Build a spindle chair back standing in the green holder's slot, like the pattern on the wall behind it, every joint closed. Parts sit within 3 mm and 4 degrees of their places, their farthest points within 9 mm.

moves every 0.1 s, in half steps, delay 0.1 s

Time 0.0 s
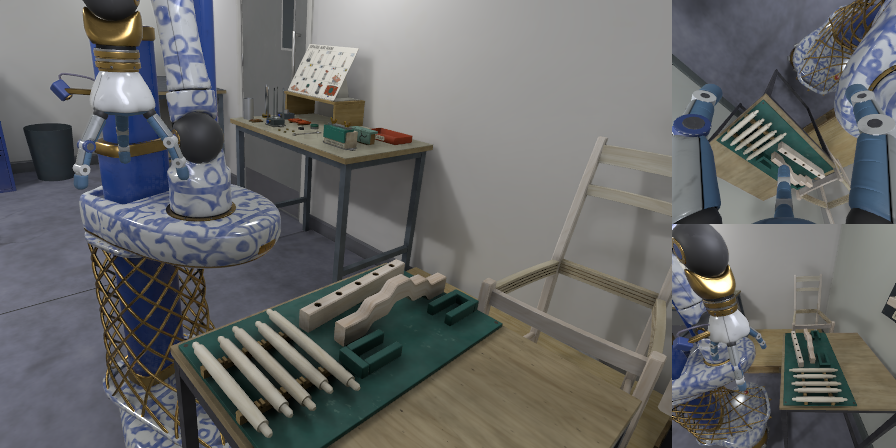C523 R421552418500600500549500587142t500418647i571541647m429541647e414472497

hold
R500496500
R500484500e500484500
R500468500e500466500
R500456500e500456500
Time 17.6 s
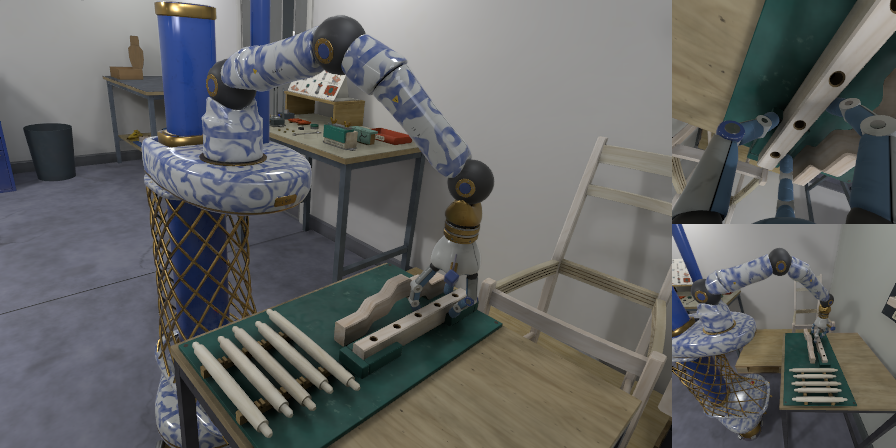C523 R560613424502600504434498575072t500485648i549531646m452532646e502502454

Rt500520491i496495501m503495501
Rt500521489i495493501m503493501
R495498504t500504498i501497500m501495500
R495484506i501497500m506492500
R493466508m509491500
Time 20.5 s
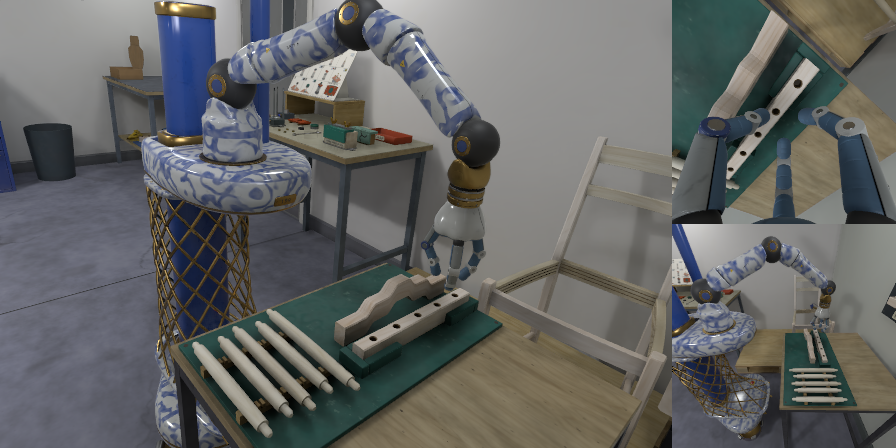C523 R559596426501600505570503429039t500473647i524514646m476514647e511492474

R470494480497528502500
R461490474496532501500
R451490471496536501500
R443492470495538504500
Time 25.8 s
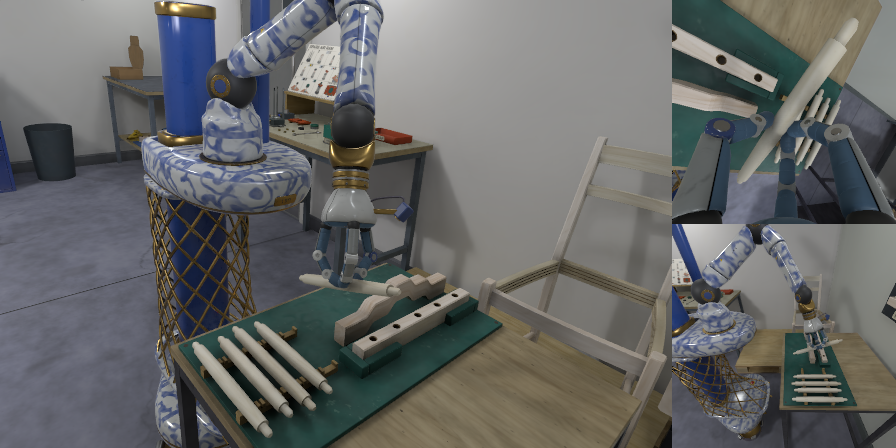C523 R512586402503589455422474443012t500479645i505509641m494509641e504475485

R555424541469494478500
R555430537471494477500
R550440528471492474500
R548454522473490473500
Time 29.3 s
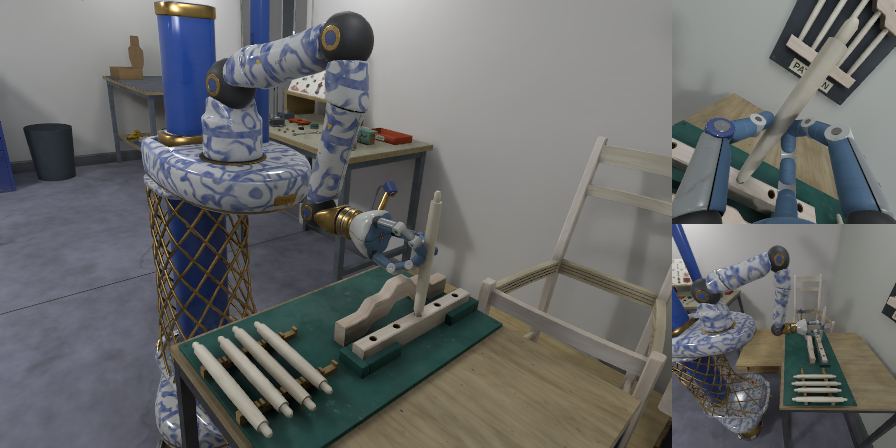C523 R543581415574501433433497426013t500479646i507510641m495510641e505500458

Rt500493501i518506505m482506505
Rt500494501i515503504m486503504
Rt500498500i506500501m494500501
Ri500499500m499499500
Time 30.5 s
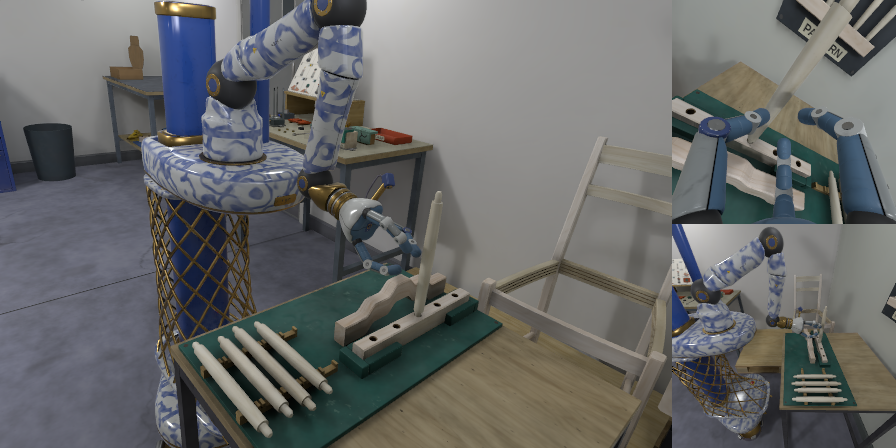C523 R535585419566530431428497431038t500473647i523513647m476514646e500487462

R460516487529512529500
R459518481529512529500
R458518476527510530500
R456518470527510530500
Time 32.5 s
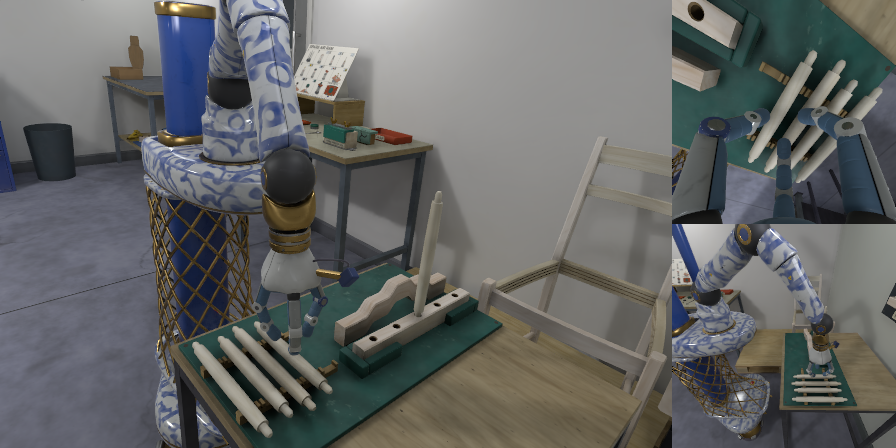C523 R490606387505600493425499434038t500473647i523513647m476514646e465482440

Re492502496
hold
hold
hold
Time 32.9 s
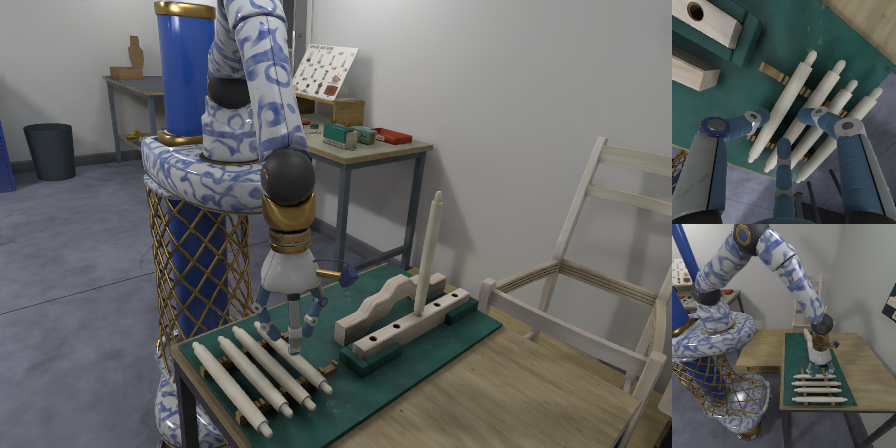C523 R489606387505600493425499434038t500473647i523513647m476514646e464482440

R500512500505500504500
R500526497509498508500
R500538497509498508500
R499540498508500507500
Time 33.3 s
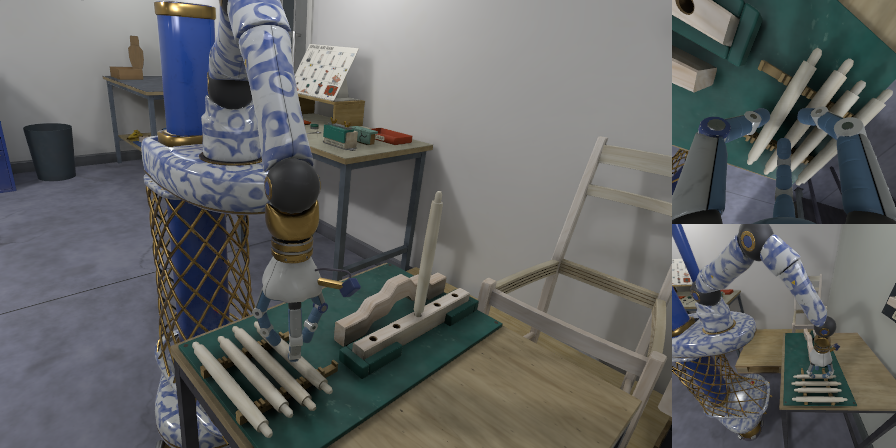C523 R490609387501600497425499433038t500473647i523513647m476514646e465486439

R497532500
R500522500
hold
R500502500
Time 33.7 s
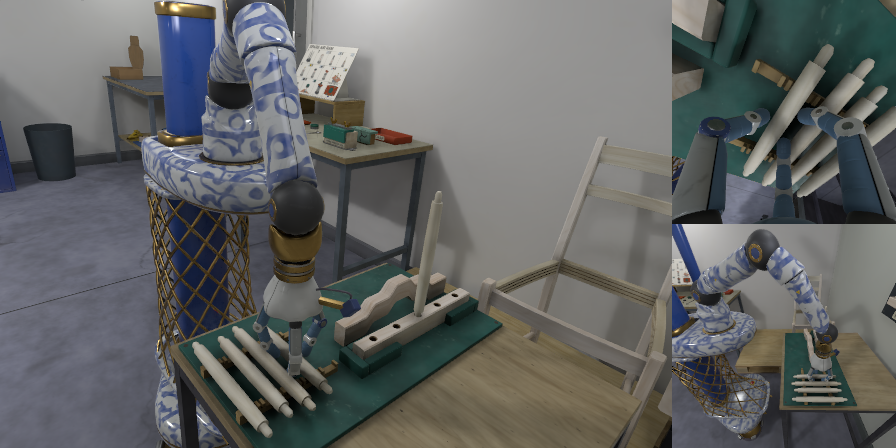C523 R489616387499600500425499434038t500473647i523513647m477513646e468492436

hold
Rm500501501
Rt500503500i497498500m502500501
Rt500508500i492496500m507497500
Rt500507500i495497500m506498500
Rt500508497i490494495m511494495
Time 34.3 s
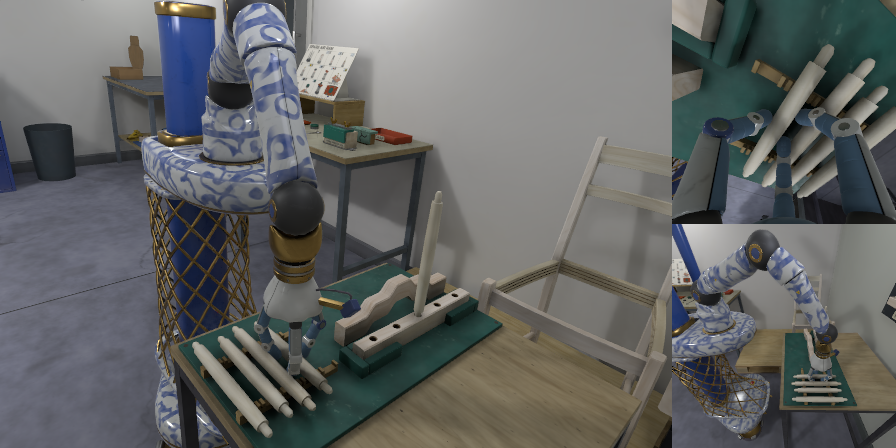C523 R489616387499600499425499434030t500477647i519511647m480512647e468492436

Rt500516491i480487487m520488488
Rt500525485i470482478m528482479
R500498500t500527485i476482482m522483483
R500484500495500496500i481483484m519484485
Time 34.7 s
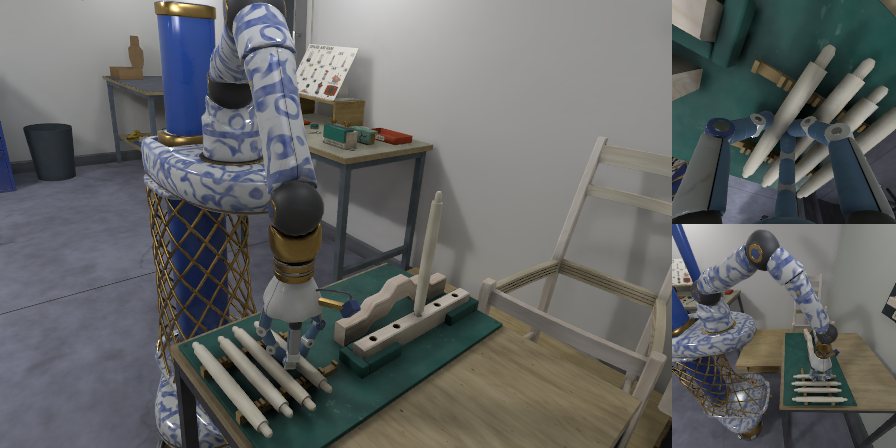C523 R489616387499600499425499434012t500479645i505509641m494509641e468492436

R502470503488500491500
R513460518481500491500
R528458531475500493500m518483484
R545458544471500491500
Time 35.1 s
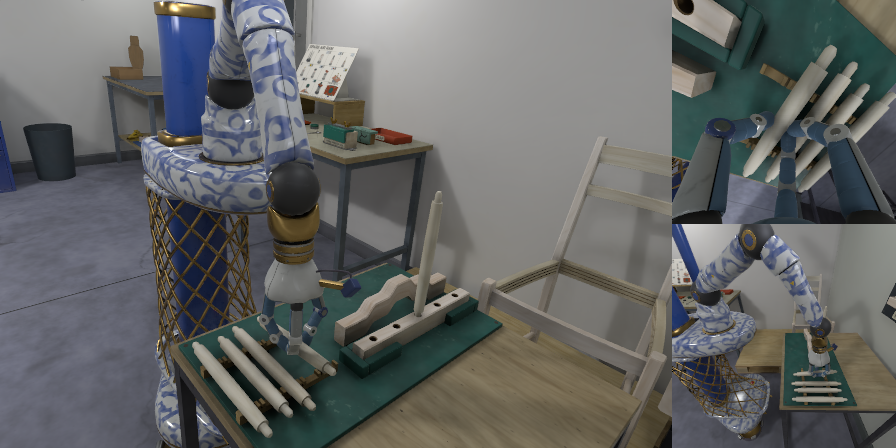C523 R491609389504599489425496434012t500480645i505509642m494510642e467485439

R552458554470500487500
R558458564470498483500
R562462574471496477500
R562468584473496473500
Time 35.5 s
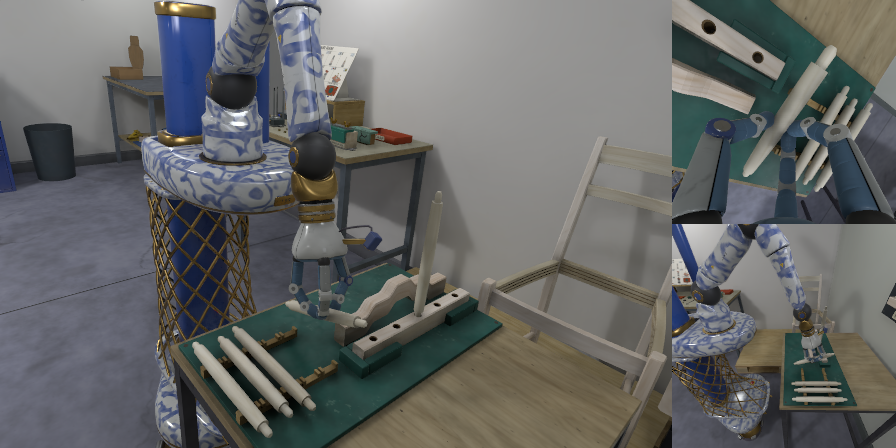C523 R503601400515593468425490435012t500480645i505509642m494509642e475472453

R558472592475496469500
R552476598476494468500e529484546
R552480598481492467500e529496533
R559480590483488467500e527506520
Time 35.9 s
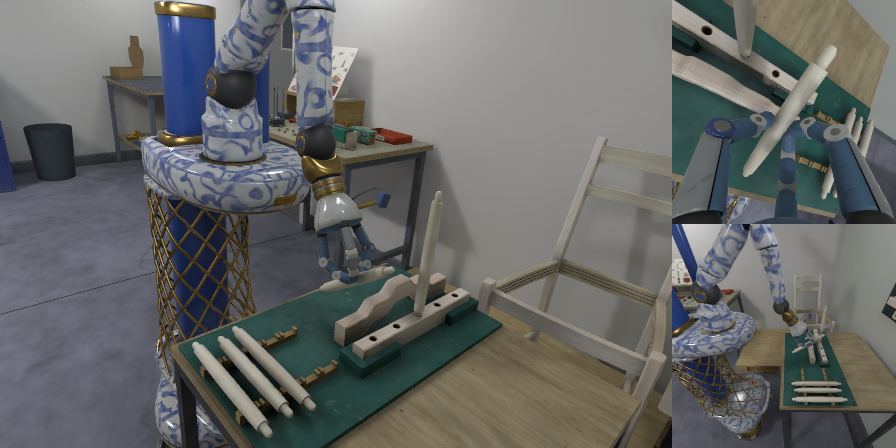C523 R516595420536580453426494433012t500480645i505509642m494509642e481466465

R567478580485486466500e530514510
R574470560485486463500e528518504
R577462540484486465500
R575448524482486466500
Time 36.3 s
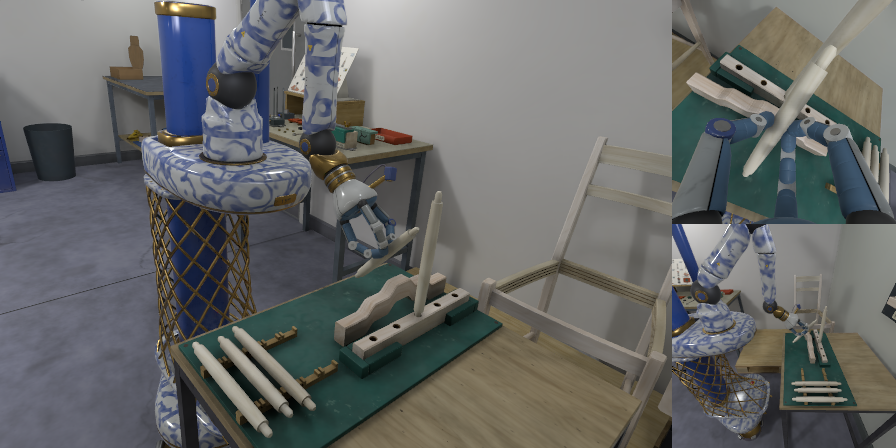C523 R531589435559563449432504427012t500480645i505509642m494509642e487468469

R571436515481486467500
R571438505479488468500
R572452497476490468500
R574476490475492469500
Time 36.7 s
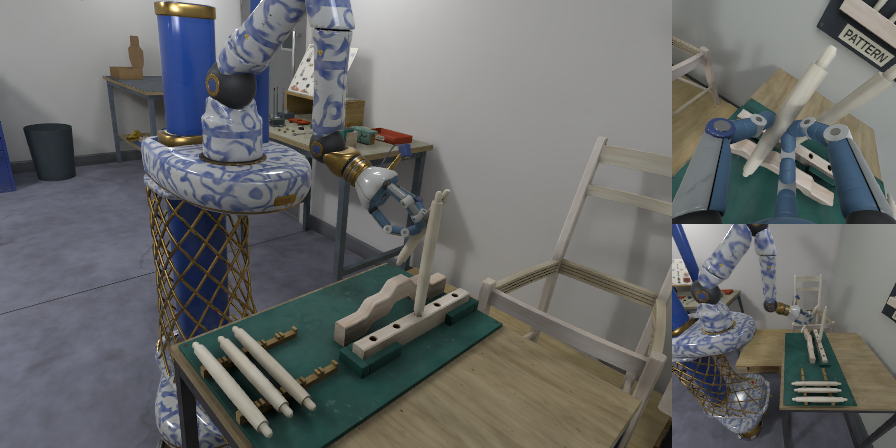C523 R547576437575540448440508420012t500480645i505509642m494509642e490469470

R572496487475492469500
R563522488473492473500
R550538490472492476500
R532540493477492482500
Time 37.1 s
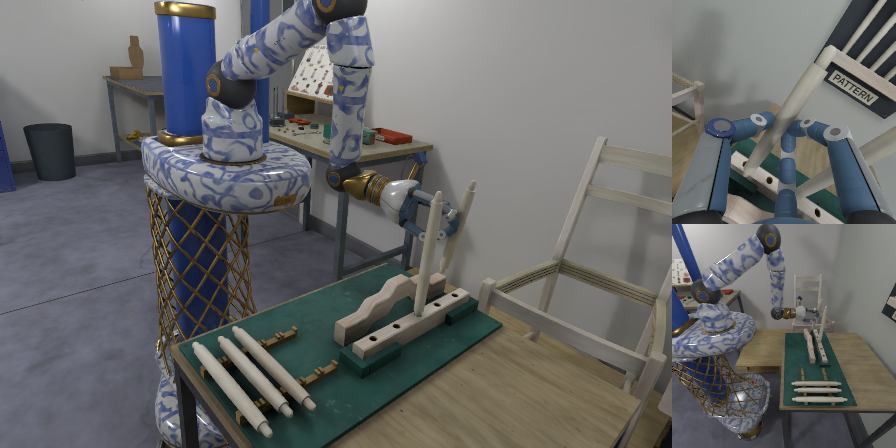C523 R562576435584513447446504416012t500480645i505509642m494509642e501484466

R516532495484494489500
R505518496494496495500
hold
hold
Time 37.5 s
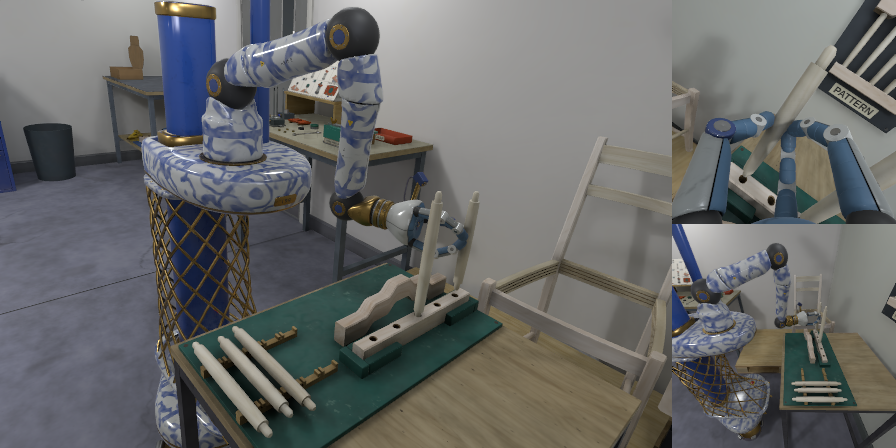C523 R566581434587502450450500413012t500480645i505509642m494509642e507498463

hold
R500508500497500500500
R500514500
R498520501e511520504
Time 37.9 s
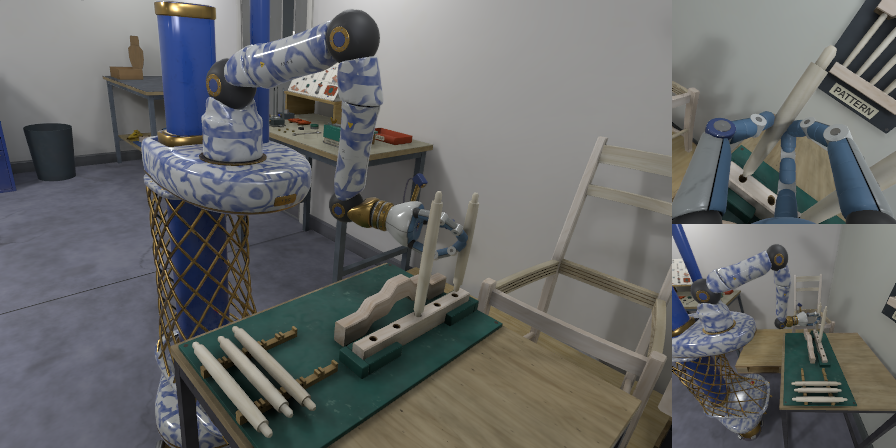C523 R566582434587502450450499413012t500480645i505509642m494509642e507499463

R497522502
R497520502
R498514501
R498510501
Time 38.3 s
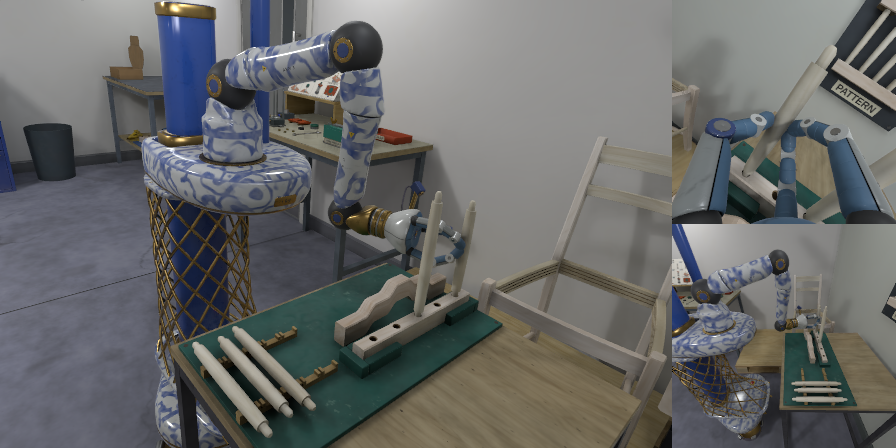C523 R565585434587501450450499413012t500480645i506509642m495509641e509504463

hold
Ri481483483
R500508500
Ri481485483m518486484
Rt500519491i488489490m511490491
Rt500505497i503498500m496499500
Rt500495501i515505505m483503505
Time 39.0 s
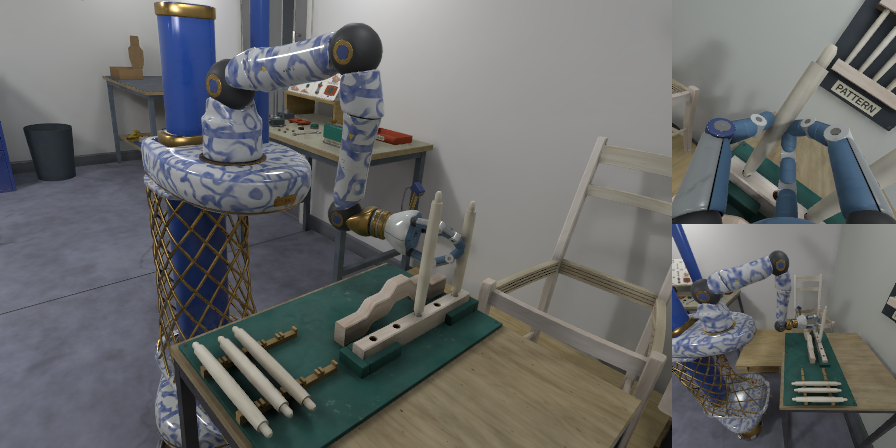C523 R565586434587501450450499413012t500480645i506510642m495510641e509504463

Rt500493501i517506505m482504505
Rt500493501i517505504m483505505
Rt500496501i508501501m490502502
Rt500499500i502499500m497500500
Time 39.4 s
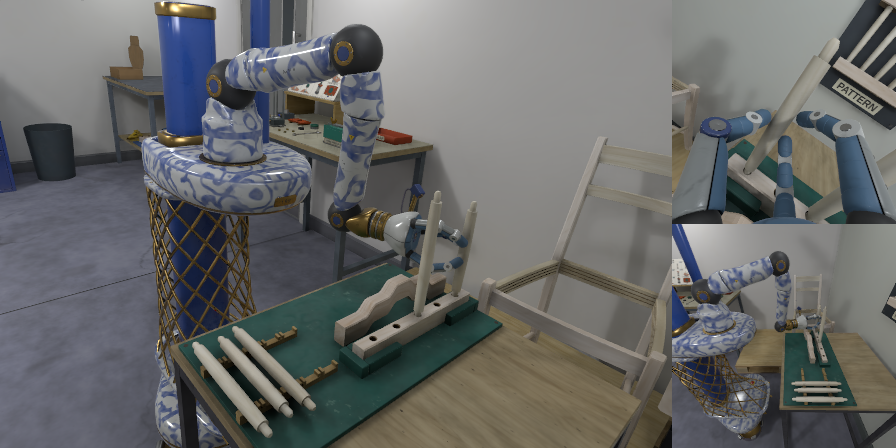C523 R565587434587502450450499413036t500474646i522515647m479513646e509505463

R498500501m500499500
R488498507503500508500t500501500
R474496512509502516500m501500500
R459490505516508518500
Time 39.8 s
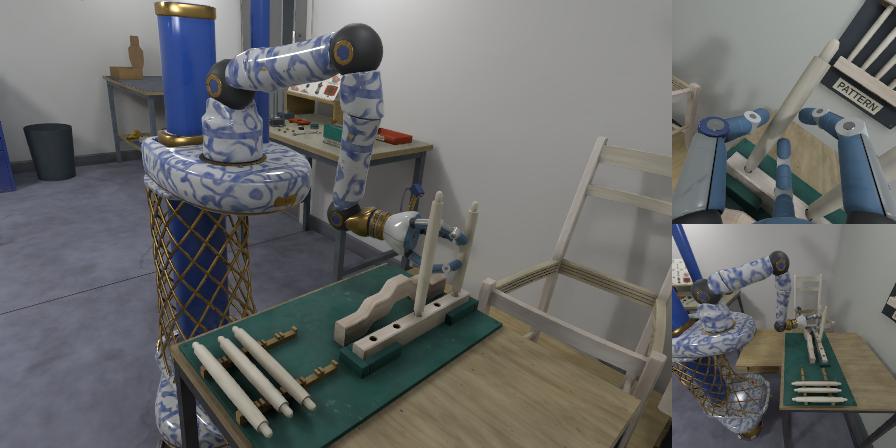C523 R564587435587504450450499413039t500473646i524514647m476513647e509503463

R445486493520514520500
R426492477521518525500
R412500468522520526500
R408506459520520527500e455438496
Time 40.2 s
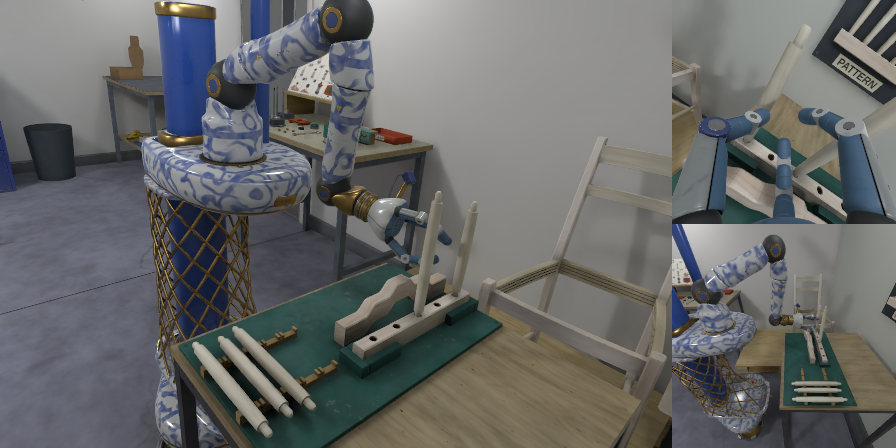C523 R550586433578526443441502419039t500473647i524514647m476514647e500487462

R410508452519522529500e456442500
R414510447519522529500e454446502
R418510439519522529500
R421512437520520530500
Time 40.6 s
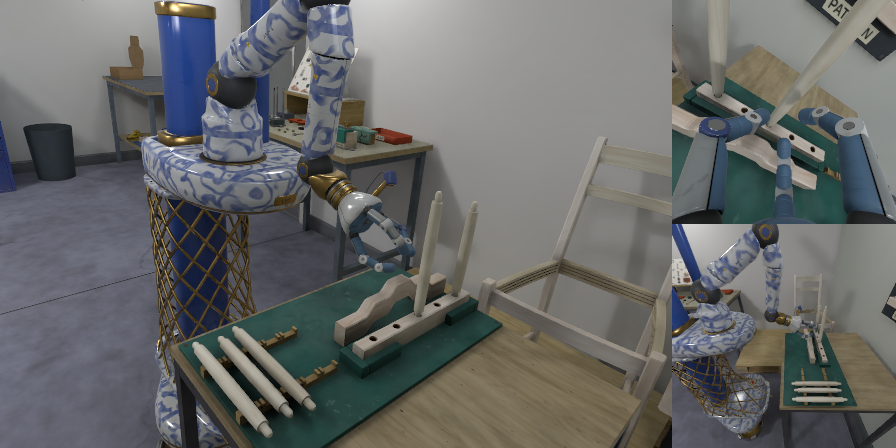C523 R531588422562549438429499429039t500473647i524514647m476514647e490475462

R424514434518518531500
R426514433519516533500
R428516429521514532500
R426518423522512533500
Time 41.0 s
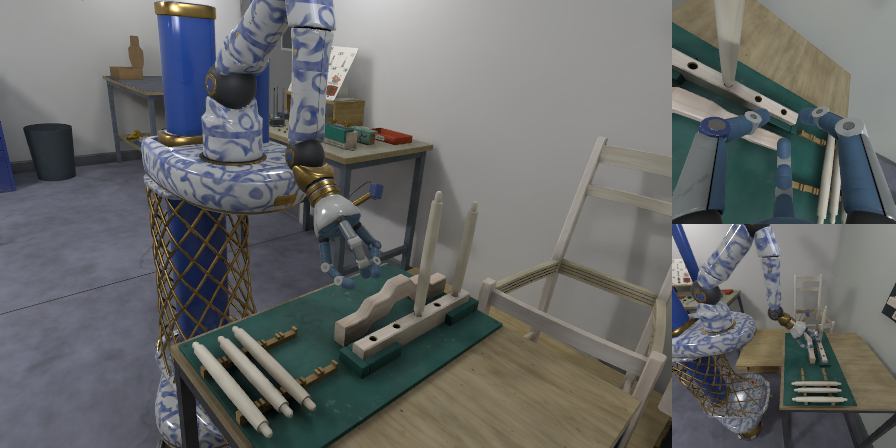C523 R516592410543566439423493437039t500473647i524514647m476514647e483470462

R425518419524510532500
R426518420525506531500
R425518421529504529500
R423520425532504526500
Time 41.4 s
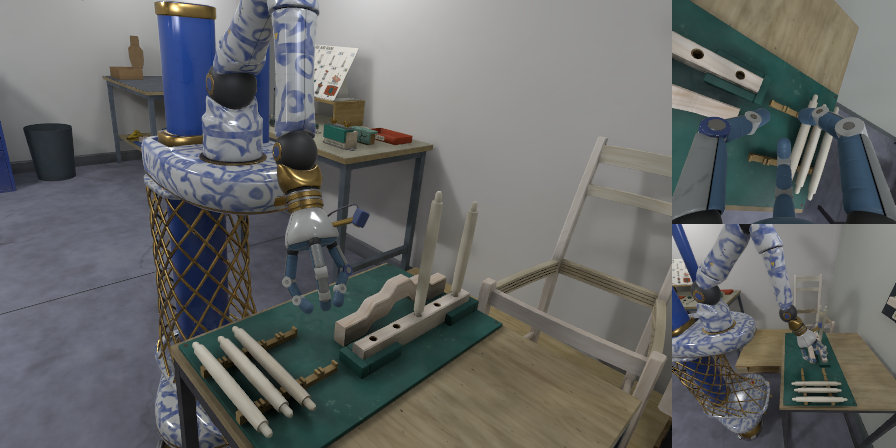C523 R499596394522583449421485441039t500473647i524514647m476514647e475469457

R422522431534502522500
R422526438533502518500
R426528443533500515500
R436526450530498510500
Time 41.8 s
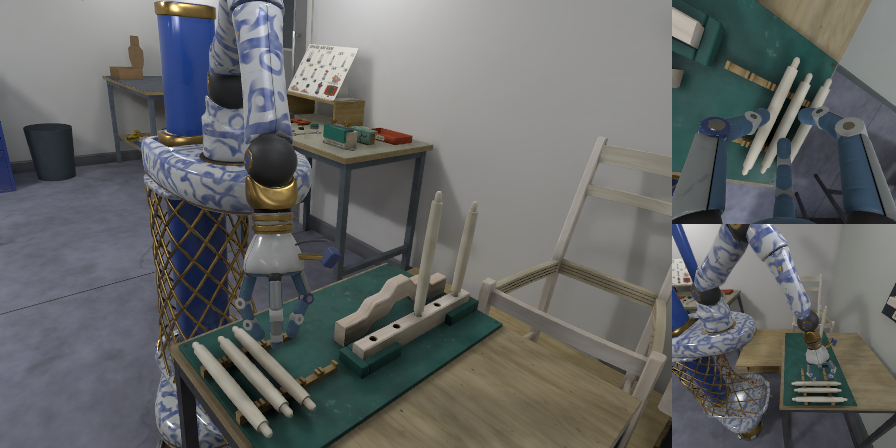C523 R482601379506595470422486439039t500473647i524514647m476514647e462476444

R445520456526496505500
R459514465522496499500e447552462
R474508475515496494500
R488502487
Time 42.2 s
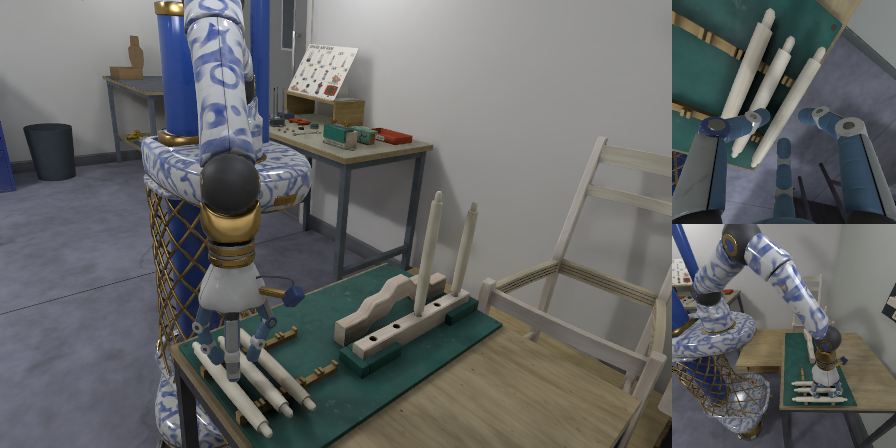C523 R470605370502599490424495435038t500473647i524514647m476514647e451488434

R498500497
hold
hold
R500512500505500504500
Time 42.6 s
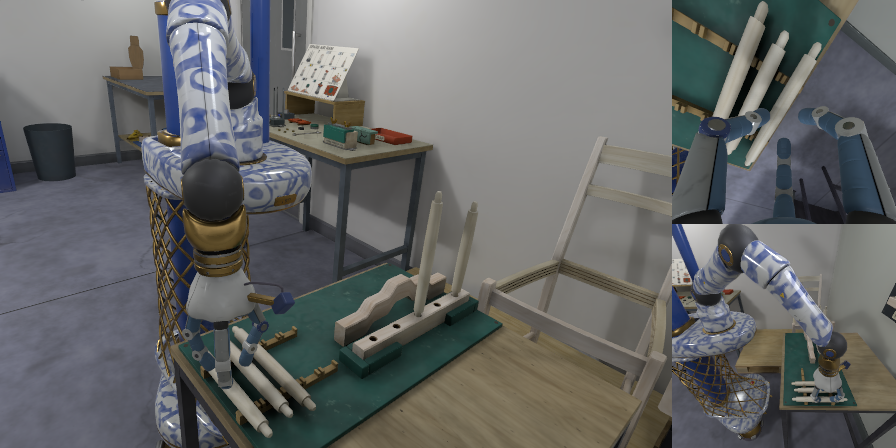C523 R468606369504600493425499434038t500473647i524514647m476514647e447491432

R502526499510500507500
R502540499510500507500
R500542500506500505500
R500532503502500503500
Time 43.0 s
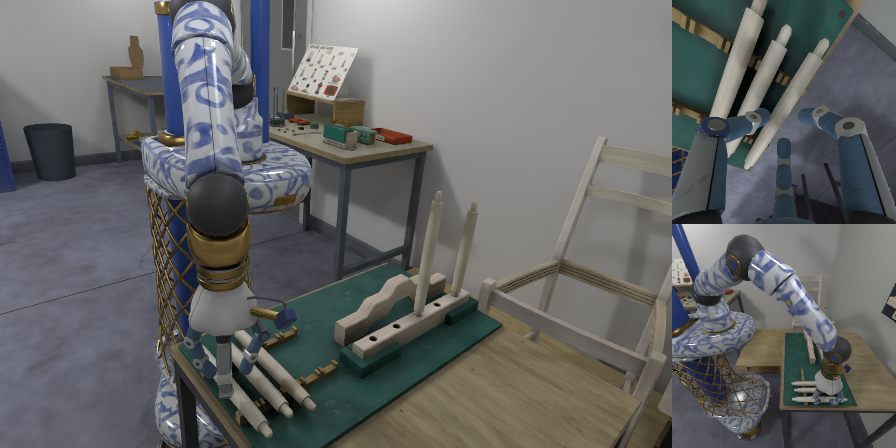C523 R468611369501600498425500434038t500473647i524514647m476514647e450497430

R501520502
R502508499
hold
hold
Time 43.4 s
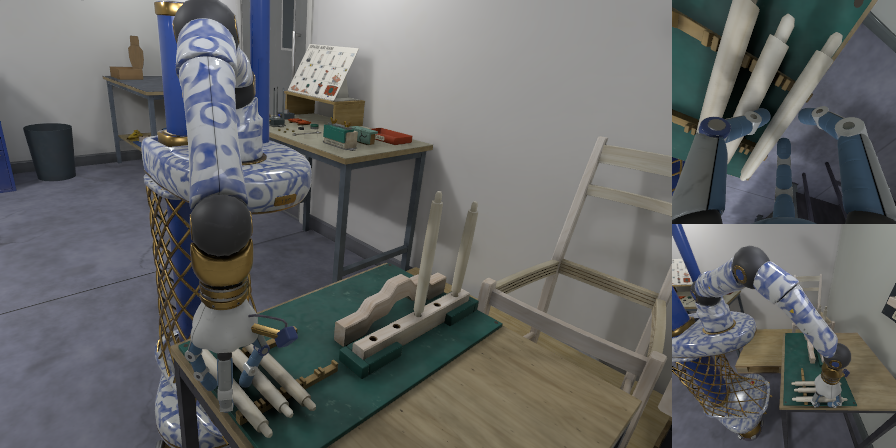C523 R468616369499600499425499434038t500473647i524514647m476514647e451501429

hold
Rt500505500i495497500m505497500
Rt500511500i490494500m510494500
Rt500504499i495497498m505497498
Rt500512494i485491492m515491492
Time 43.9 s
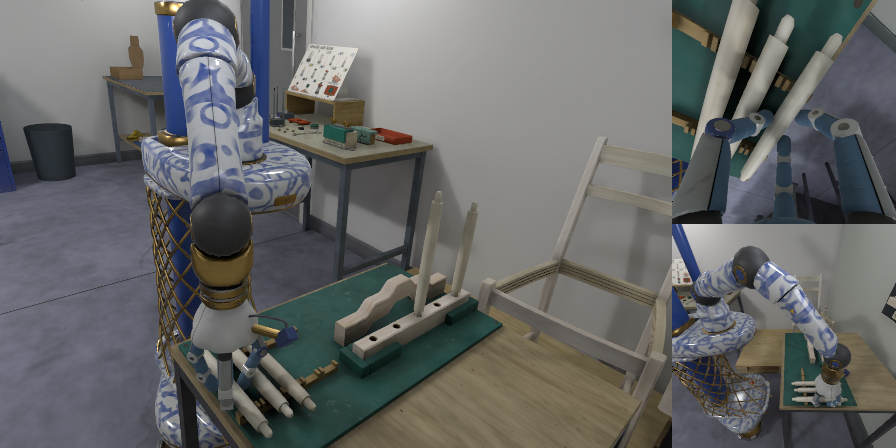C523 R468616369499600499425499434028t500478647i518511647m481511647e451501429

Rt500521488i476485483m524485483
Rt500527484i473482480m527482480
R498492501498500497500t500527484i483483486m517484486
R498478501492500493500t500527485i483484485m518484485
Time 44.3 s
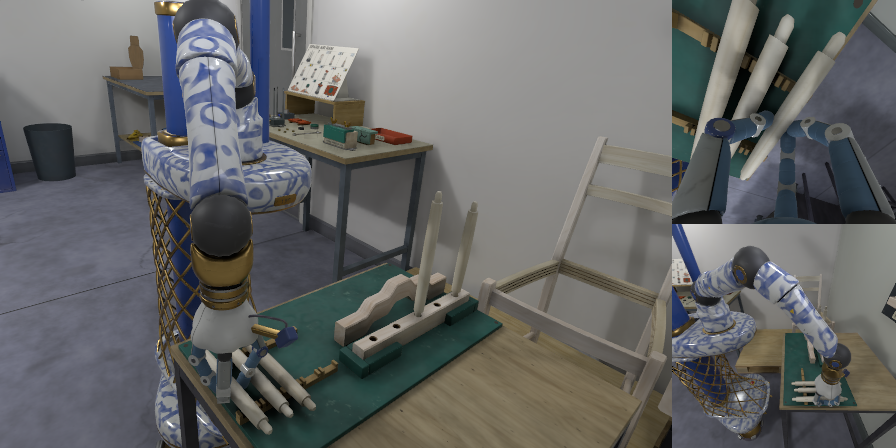C523 R468616369500600499425499434012t500479646i505509640m494509641e451501429

R503460500487500492500
R508442504480500493500
R519432509475502493500
R532428516472506493500
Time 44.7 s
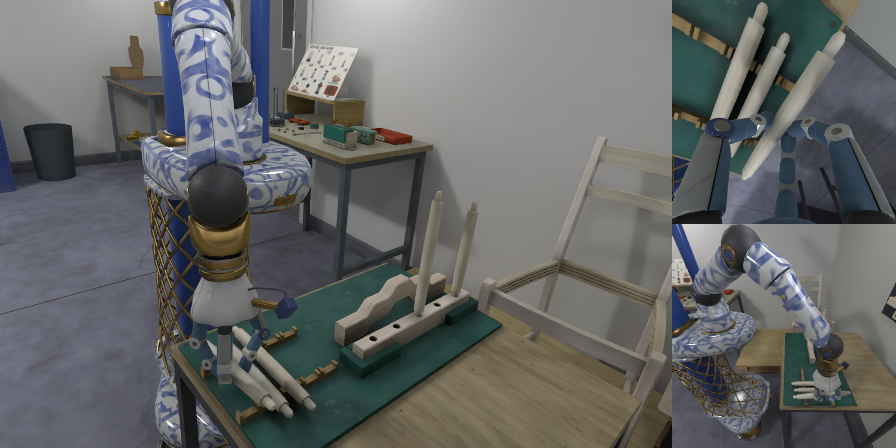C523 R470606369505599487425496434012t500479645i506509641m495509641e449491432

R544432522470506490500
R553434531469506488500
R557436537469506485500
R561438542470504483500
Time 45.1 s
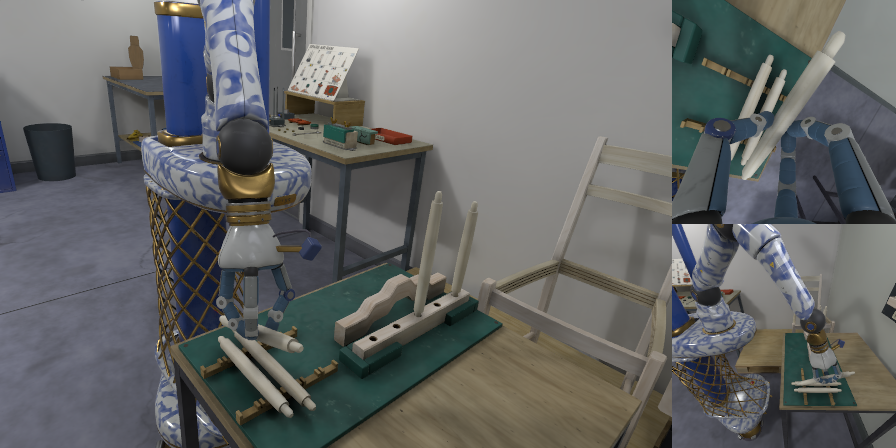C523 R480592374512593465421487440012t500479645i506509641m495509641e454474444

R560444545469502481500
R559448546469502478500
R560452548469500475500
R557456547471498474500e522476543
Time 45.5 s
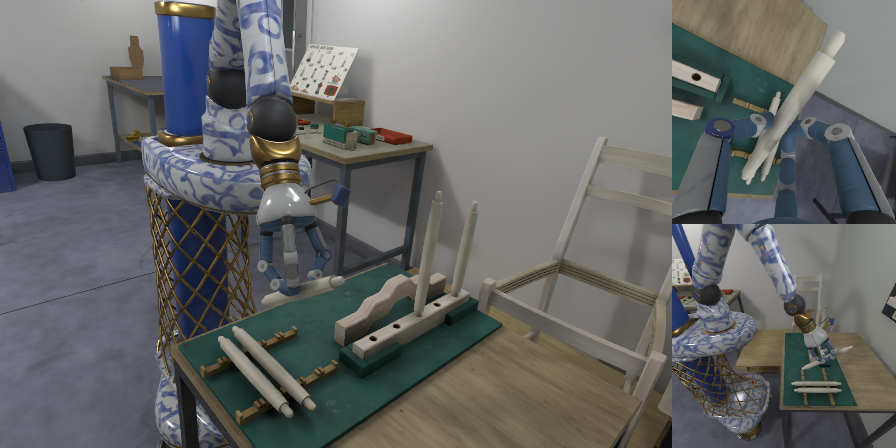C523 R493580383524580445418486444012t500479645i506509641m495509641e461463457

R557460550471496474500
R558466552473494473500
R555470551471494471500
R554474550473492470500
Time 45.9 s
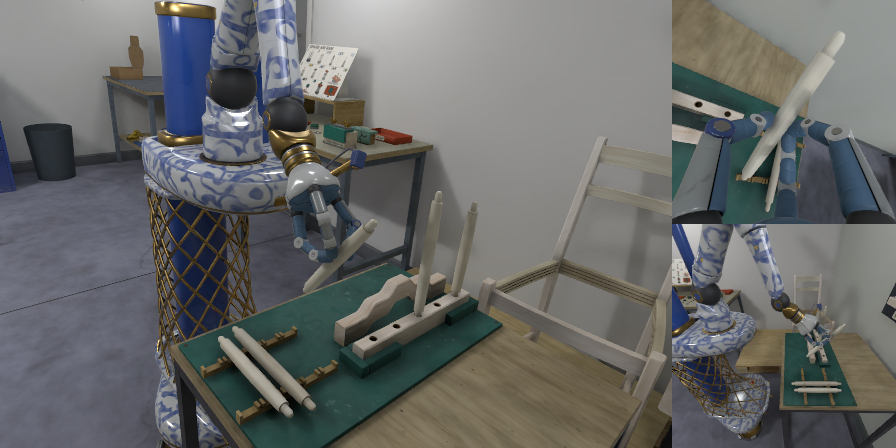C523 R506571393540561431418491444012t500479645i506509641m495509641e465459465

R559478553474490472500
R560482555474488472500
R562486561476486471500
R565490564476484471500
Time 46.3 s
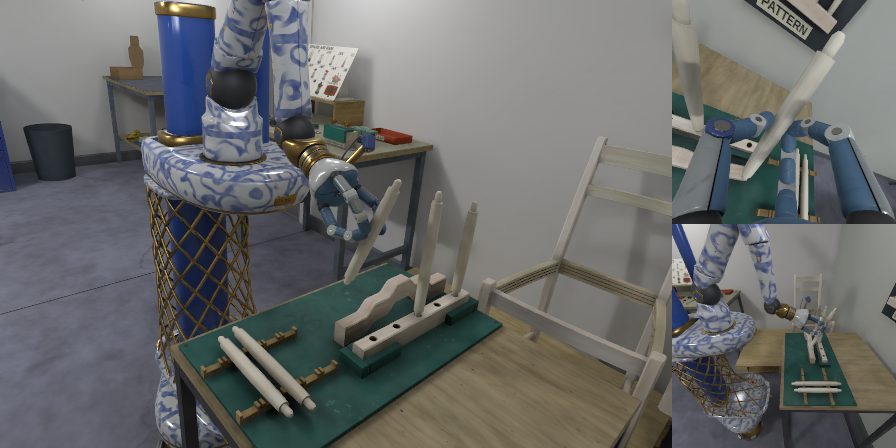C523 R519566404555537425420497439012t500479645i506509641m495509641e471462463

R566494573476482471500
R565498581477482472500
R565504578479482475500
R567510567482484479500
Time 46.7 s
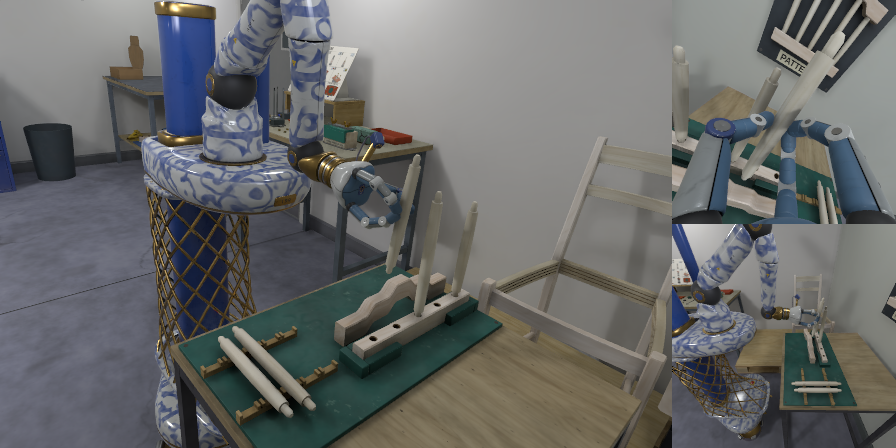C523 R533564420569513429428501430012t500479645i506509641m495509641e482473457

R567522547485486483500e565576494
R567536527489486488500
R562546506494486495500
R549554486498488501500
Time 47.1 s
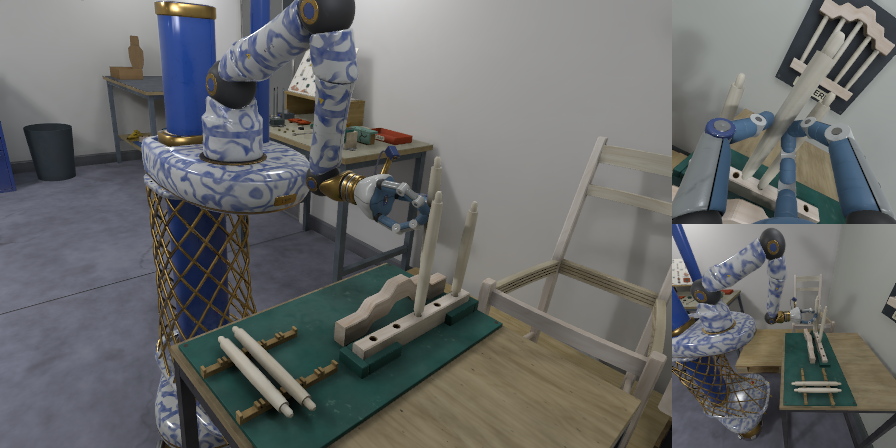C523 R547569429577499436436501423012t500479645i506509641m495509641e495488455

R535550477502490506500
R521536477503492508500
R510520483502494506500
hold
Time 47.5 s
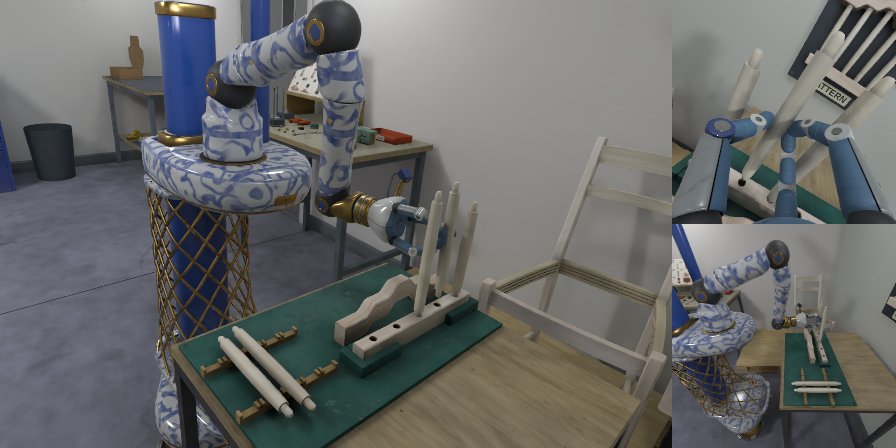C523 R554578425581501441441500419012t500479645i506509641m495509641e498496453

hold
hold
R500506500
R502514499503500500500
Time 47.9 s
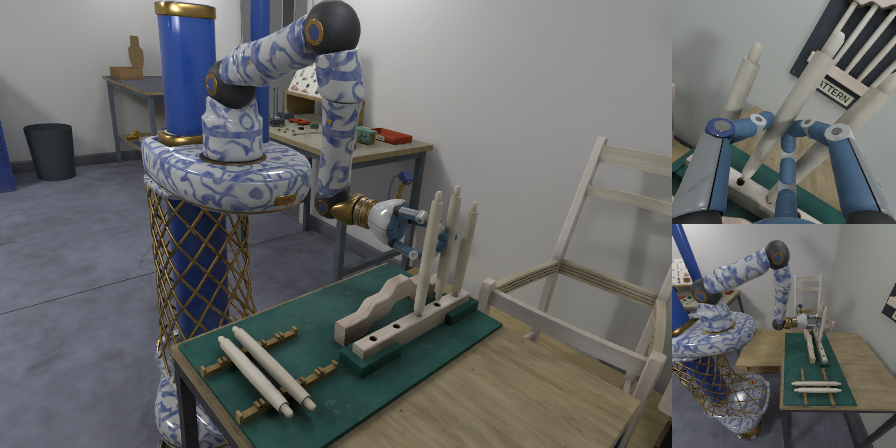C523 R554578425581502442442499419012t500479645i506509641m495509641e498496453

R500520500
R498522501
R498520501
R498514501
